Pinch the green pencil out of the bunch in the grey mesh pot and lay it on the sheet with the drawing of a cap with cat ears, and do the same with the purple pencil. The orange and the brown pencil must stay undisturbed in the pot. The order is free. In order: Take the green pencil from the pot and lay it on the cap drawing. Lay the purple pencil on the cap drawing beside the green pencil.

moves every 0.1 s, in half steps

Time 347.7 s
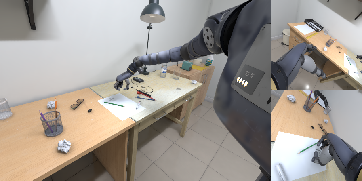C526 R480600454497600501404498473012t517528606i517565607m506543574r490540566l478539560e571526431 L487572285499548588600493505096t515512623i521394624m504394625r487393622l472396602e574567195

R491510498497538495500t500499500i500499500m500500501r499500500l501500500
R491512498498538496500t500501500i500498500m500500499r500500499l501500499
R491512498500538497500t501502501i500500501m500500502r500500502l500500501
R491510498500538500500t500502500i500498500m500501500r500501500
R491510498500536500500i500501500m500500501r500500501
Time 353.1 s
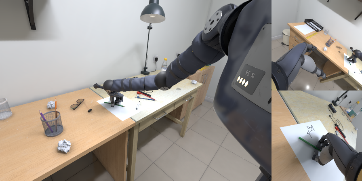C526 R469628452500600500529500596003t517534606i518561607m506543574r490540566l478539560e537558405 L487572284499548588600493505096t515512623i521394624m504394625r487393622l472396602e574567195

Ri500496501
Rt500501500i500496501
R500504497t500501500i500496500
Rt500502500i500496501
Rt500503500i500496500
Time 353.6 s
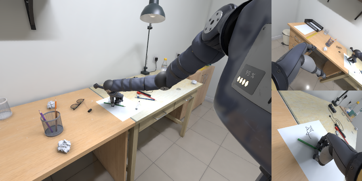C526 R469628452500600500529500596000t517536607i519555608m506543574r490540566l478539560e537559405 L487572284499548588600493505096t515512623i521394624m504394625r487393622l472396602e574567195

Rt500499500i500500501
Rt500502498i500498499m500500499r500500499l501500499
Rt501504498i501496498m500500497r500500497l501500497
hold
Rm500500497r500500497
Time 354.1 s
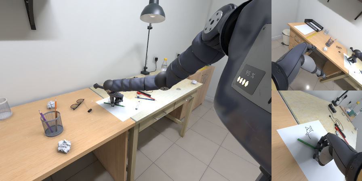C526 R469628452500600500529500596000t518537606i519554607m506543571r490540563l479539557e537559405 L487572284499548588600493505096t515512623i521394624m504394625r487393622l472396602e574567195

Rm500500497r500500497l500500497
Rm500500497
Rm500500497r500500497
Rm500500497l500501498
R500492500
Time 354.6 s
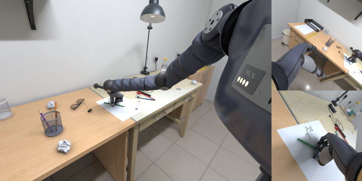C526 R469628452500600500529500596000t518537606i519555607m506543567r490540560l479540554e537559405 L487572284499548588600493505096t515512623i521394624m504394625r487393622l472396602e574567195

R500478500m500501498r500501498
R509460502500496500500
R519450503500492500500m500501498l500501499
R537462505498486499500r499501499
R553488506498482499500
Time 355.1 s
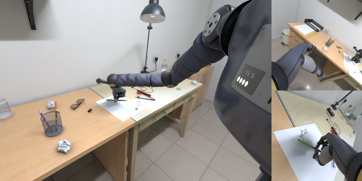C526 R475619453500600499521501598000t518537606i519554608m506545564r490541558l478541552e546557410 L487572284499548588600493505096t515512623i521394624m504394625r487393622l472396602e574567195

R549518505500484500500
R531540503500488500500
R514542502500492500500
R504534501r500501500
R500520500t500501499i500499499
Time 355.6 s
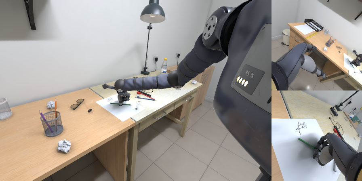C526 R481628453500600499513500599000t518537606i519554608m506545564r490542558l478541552e554558411 L487572284499548588600493505096t515512623i521394624m504394625r487393622l472396602e574567195

Rt500499500i500501500r500499500
Rt500498500i500502500r500499500
Rt500496500i500503500
Rt500495500i499505500
Ri499506500m500499504r500500503l500500502
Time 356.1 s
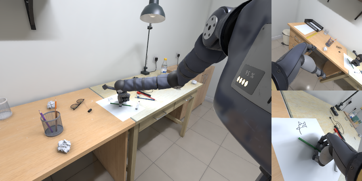C526 R481628453500600500513500599004t518533606i519559608m506545564r490541558l478541552e554558410 L487572284499548588600493505096t515512623i521394624m504394625r487393622l472396602e574567195

Ri499505500m500499507r500500504l500500503
Rm500499507l500499503
Rm500500506l500499502
Rr500500502l500500502
Rr500500502l500500502
Rm500500501r500500502
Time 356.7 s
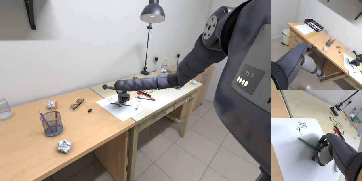C526 R481628453500600500513500599007t518531606i518563608m506543573r490541563l478540557e554558410 L487572285499548588600493505096t515512623i521394624m504394625r487393622l472396602e574567195

R501498498t500497500i500502500r500500502l501500502
R500484500r500500502
R500466500r500500502l501500501
R494442495498494499500l500499501e512478523
R486422486497488500500e512470529
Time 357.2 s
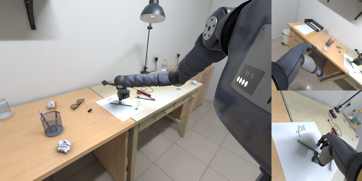C526 R480619453500600499510501599010t518529606i518565608m507543574r490541566l478540559e556556413 L487572285499548588600493505096t515512623i521394624m504394625r487393622l472396602e574567195

R488438487e509478521
R495476493
Rl501500500
hold
hold
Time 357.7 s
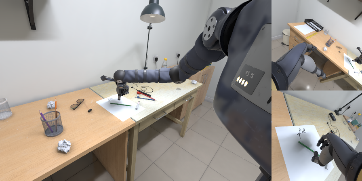C526 R479613451500600498508502600010t518529606i518565608m507543574r490541566l479539559e557553416 L487572285499548588600493505096t515512623i521394624m504394625r487393622l472396602e574567195

hold
Rt499500501i499501501
Rt500496506i498507509
Rt501482516i497522516
Rt500469517i498534515
Rt498466510i500529507
Rt499477502
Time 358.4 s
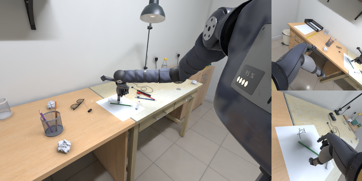C526 R479613451500600499508501600056t517500624i515599626m507543574r490541566l479539559e557553416 L487572285499548588600493505096t515512623i521394624m504394625r487393622l472396602e574567195

Rt498489499i501507498
Rt499495499
hold
R494490495500494500500t499510501i499493501
R476464479499480502500t499516501i499489501
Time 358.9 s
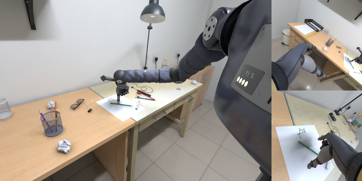C526 R479613451500600498508502600071t516488623i516605624m507543574r490541566l479539559e557553416 L487572285499548588600493505096t515512623i521394624m504394625r487393622l472396602e574567195

R459444462496468502500t500515501i500488501
R452444454495464503500t500512500i500488500
R451452453493462505500t500512500i500487500
R446460452493462505500t500513500i500488500
R445464451495462503500t500512500i500488500
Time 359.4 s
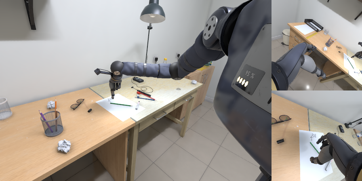C526 R466599439498600494474506596035t515513625i515582625m507543574r490541566l479539559e555549418 L487572284499548588600493505096t515512623i521394624m504394625r487393622l472396602e574567195

R445468451493462502500t500510500i500488500
R446470449492462504500t500508500i500488500
R446470449493464505500t500509500i500489500
R445472448495462503500t500502500i500495500
R443472449495462503500t500504500i500496500
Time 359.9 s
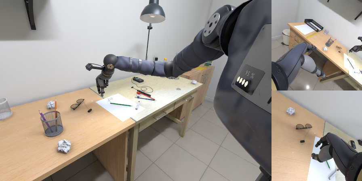C526 R451591425499599488442509581014t515526625i515566626m507543574r490541566l479539559e547548418 L487572285499548588600493505096t515512623i521394624m504394625r487393622l472396602e574567195

R443472449493462505500t500502499i500497499
R446470449493464505500t500501500i500499500
R446470449493464505500t500502500i500498500
R445472448493462502500t500506499i501494499m500500498r500500498l500500499
R443472449495462503500t500502500i500501500m500500501r500499500l500499500
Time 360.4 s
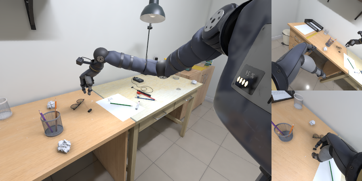C526 R436583411502598482417511555009t515528624i515563625m507543574r490541565l479539559e535547414 L487572285499548588600493505096t515512623i521394624m504394625r487393622l472396602e574567196

R443472449493464505500i500502500m500500501r500500501
R445472448493464505500l500500501
R445470448495462503500
R445472448495462503500
R445474448493462505500
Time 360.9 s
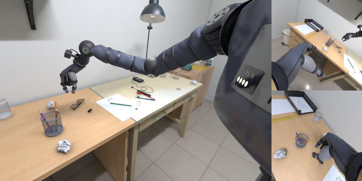C526 R422576398505597478404511526010t515529624i516565625m507543574r490540566l478539560e520544407 L487572285499548588600493505096t515512623i521394624m504394625r487393622l472396602e574567196

R443478446493464505500
R439482443495464503500
R437492438495466503500
R437510436495472503500
R444524439497480503500
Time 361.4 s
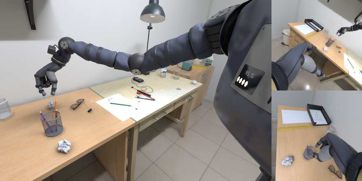C526 R404573381511596475401508490010t515529624i515565625m507543575r490540566l478539560e501537394 L487572284499548588600493505096t515512623i521394624m504394625r487393622l472396602e574567196

R461528454
R478522473
R492512491
R498502499500500500500
hold
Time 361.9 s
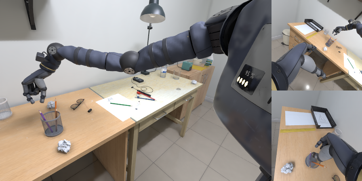C526 R399577374511596475401508486010t515529624i515565625m507543575r490541566l478539560e496534386 L487572285499548588600493505096t515512623i521394624m504394625r487393622l472396602e574567195

hold
R500514500
R503528500
R505540497501500498500
R504546495
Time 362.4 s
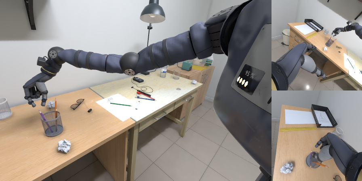C526 R399583373512596475401509486010t515529624i515565625m507543575r490541566l478539560e496536385 L487572284499548588600493505096t515512623i521394624m504394625r487393622l472396602e574567195

R504548495
R504542495
R503530497
R501520498
R503512500
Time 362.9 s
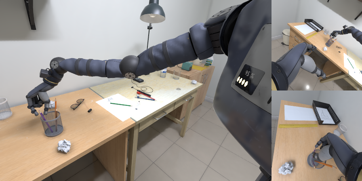C526 R400592373512596476401509486010t515529624i515565625m507543575r490541566l478539560e496538383 L487572284499548588600493505096t515512623i521394624m504394625r487393622l472396602e574567195

hold
R500500500
hold
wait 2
Rt500505500i500497500
Ri500496500
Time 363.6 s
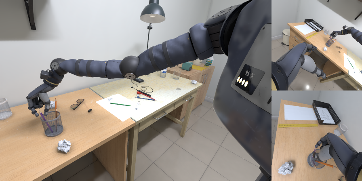C526 R400593372512596476401509486007t515531624i516564625m507543574r490541566l478539560e496538383 L487572284499548588600493505096t515512623i521394624m504394625r487393622l472396602e574567195

Rt500505500i500496500
Rt500505500i500496500
Rt500504500i501496500
Rt500504500i501496500
Rt500504500i501495500
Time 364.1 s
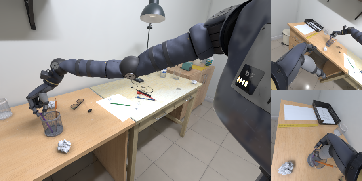C526 R400593372512596476401509486000t515537625i516558626m507543574r490541566l478539560e496538383 L487572284499548588600493505096t515512623i521394624m504394625r487393622l472396602e574567195

Rt500505500
Rt500503499i500498499r500500499
Rt500506498i500495498m500500497r500500497l501500498
hold
Rt500507498i501492498m500500497r500500497l501500497
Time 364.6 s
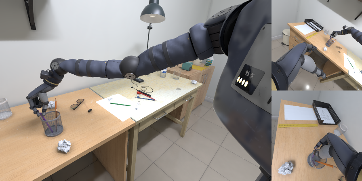C526 R400593372512596476401509486000t515539625i516557625m507543572r490540564l479539558e496538383 L487572284499548588600493505096t515512623i521394624m504394625r487393622l472396602e574567195

Rm500500497r500500497
Rt501507498m500500497r500500497l500500498
Rm500500497r500500497l500500498
R500498500
R500482500m500500497r500501498l500501498
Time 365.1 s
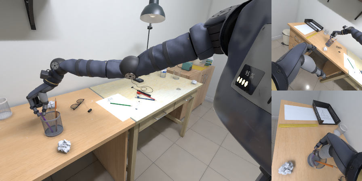C526 R400593372512596476401509486000t515538625i516556626m507544568r490540560l479539555e496538383 L487572284499548588600493505096t515512623i521394624m504394625r487393622l472396602e574567195

R500462500
R500438500
R500418500
R500402500
R503394503e496466526
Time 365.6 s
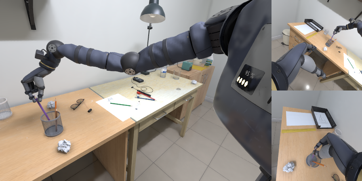C526 R400572372512596476401509486000t515538625i516556626m507544566r490541559l478540554e496535387 L487572284499548588600493505096t515512623i521394624m504394625r487393622l472396602e574567195

R511392509
R521396518502500501500
R538412532504498508500
R555432547507494516500
R567460554509490523500
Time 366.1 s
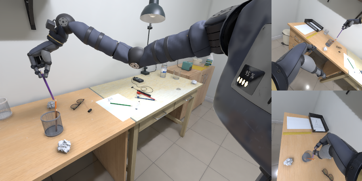C526 R409549381504598480401500483000t515538625i516556626m507544566r490541559l478540554e502532399 L487572284499548588600493505096t515512623i521394624m504394625r487393622l472396602e574567195

R567482554514486527500
R564502552515484529500
R562512547515482529500
R561520546516482527500
R559524548518482526500
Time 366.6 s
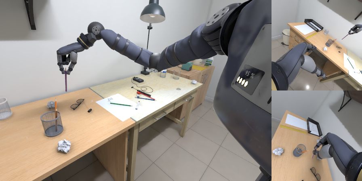C526 R425551395479598494408478467000t515538625i516556626m507544566r490541559l478540554e527540415 L487572284499548588600493505096t515512623i521394624m504394625r487393622l472396602e574567195

R558530546519480524500
R558532546520480522500
R556534545522478521500
R555534544521478518500
R555536544524476515500
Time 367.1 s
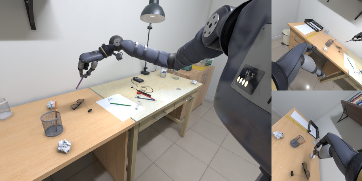C526 R440559408460591507422470445000t515538625i516556626m507544566r490541559l478540554e552539424 L487572284499548588600493505096t515512623i521394624m504394625r487393622l472396602e574567195

R556538545524474512500
R553538545523472507500
R553538545523472504500
R552536547521470500500
R552538547521468497500
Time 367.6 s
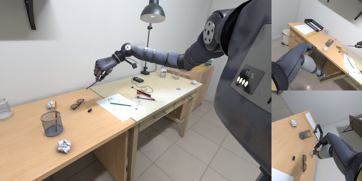C526 R454569420452587513442480421000t515538625i516556626m507544566r490541559l478540554e566539425 L487572284499548588600493505096t515512623i521394624m504394625r487393622l472396602e574567195

R551538546519468493500
R549540544516468490500
R546540544513466488500
R546544544512466486500
R546548544509466487500
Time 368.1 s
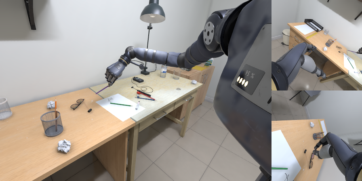C526 R468580432457590510468495405000t515538625i516556626m507544566r490541559l478540554e567537426 L487572284499548588600493505096t515512623i521394624m504394625r487393622l472396602e574567195

R546554542506468487500
R543562542505474488500
R539566538503480490500
R530556526502488494500
R518538516
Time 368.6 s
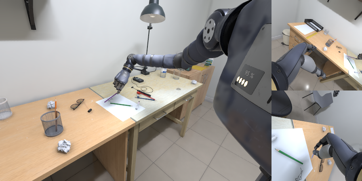C526 R477595441462592505486500401000t515538625i516556626m507544566r490541559l478540554e562538426 L487572285499548588600493505096t515512623i521394624m504394625r487393622l472396602e574567195

R509520508
hold
hold
hold
R510512498
R522524495
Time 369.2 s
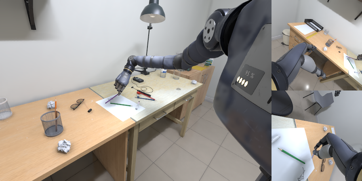C526 R479598442462593505486500401000t515538625i516556626m507544566r490541559l478540554e563539425 L487572284499548588600493505096t515512623i521394624m504394625r487393622l472396602e574567195

R534536494498500499500
R538542496e525508495
R536550494
R534554494
R527554496
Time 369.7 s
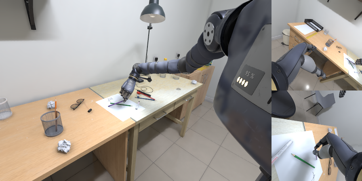C526 R488611441463593505486500401000t515538625i516556626m507544566r490541559l478540554e569543423 L487572285499548588600493505096t515512623i521394624m504394625r487393622l472396602e574567195

R520550498
R513542498
R508536499
R506528500
R503522500t501505498i501495498
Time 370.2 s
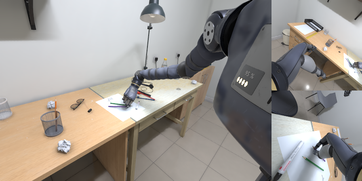C526 R492622440463593505486500401000t515538625i516556626m507544566r490541559l478540554e567548420 L487572284499548588600493505096t515512623i521394624m504394625r487393622l472396602e574567195

R501512498t500502500i500498500
Rt500499500i500501500
R500500500t500498500i500502500
Rt500497500i500503500
Rt500496500i499504500
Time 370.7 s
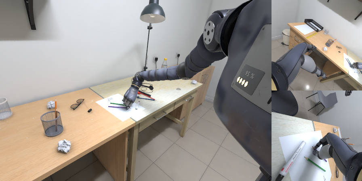C526 R492623440463593505486500401000t515536625i516558626m507544566r490541559l478540554e567548419 L487572284499548588600493505096t515512623i521394624m504394625r487393622l472396602e574567195

Rt500496500m500500501r500500501l500500501
Rm500500504r500499503l500499502
Rm500500505r500498503l500499504
Rm500500505r500498503l501499504
Ri500499500m500499503r500500502l501500503
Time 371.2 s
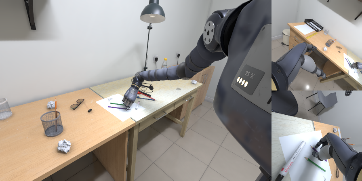C526 R492623440463593505486500401005t515532625i515562626m507543571r490539562l478539557e567548419 L487572285499548588600493505096t515512623i521394624m504394625r487393622l472396602e574567195

Rm499500502r500500502
Rm499500502l500500501
Rr500500502
hold
R500496500t500498500i500503500r500501501
R500484500t500489500i499511500r500501501
R500466500
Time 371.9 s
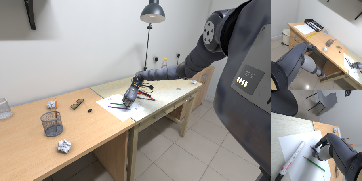C526 R492622440463593505486500401009t515530625i515564626m506543574r490540566l479539559e568548420 L487572285499548588600493505096t515512623i521394624m504394625r487393622l472396602e574567195

R503440497
R505420494i500503499e537456524
R508406491e542450525
R510402485
R513406482i500501500
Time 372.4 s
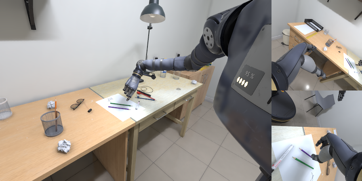C526 R493603439463593505486500401020t515522625i515571625m506543574r490540566l479539559e578537425 L487572285499548588600493505096t515512623i521394624m504394625r487393622l472396602e574567195

R514416483
R510438488
R506460492
R503482497
hold
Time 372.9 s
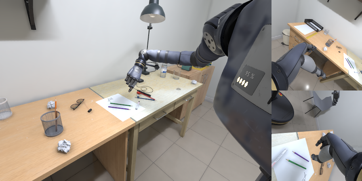C526 R496586435463593505486500401021t515521625i515572625m506543574r490540566l479539559e584533425 L487572284499548588600493505096t515512623i521394624m504394625r487393622l472396602e574567195

R500500500
hold
hold
hold
hold
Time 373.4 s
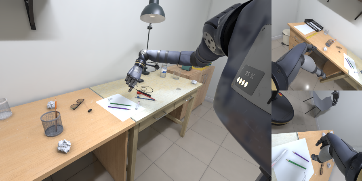C526 R496586435463593505486500401021t515521625i515572625m506543574r490540566l479539559e584533425 L487572284499548588600493505096t515512623i521394624m504394625r487393622l472396602e574567195

hold
hold
hold
hold
hold
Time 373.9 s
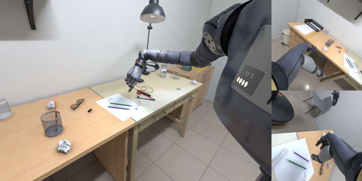C526 R496586435463593505486500401021t515521625i515572625m506543574r490540566l479539559e584533425 L487572285499548588600493505096t515512623i521394624m504394625r487393622l472396602e574567195

done
